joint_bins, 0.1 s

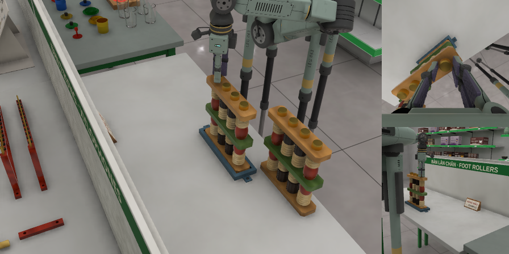R joints -67 120 67 108 -126 -100 -162, 619 16 267, 0 1 -100, -93 -37 0, 32. Torso joints 621. Base. Camera 1620 596 1021, -63 -43 -64, -57 82 0

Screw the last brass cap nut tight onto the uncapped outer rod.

128 128 128 128 128 128 128 69 128 128 128 128
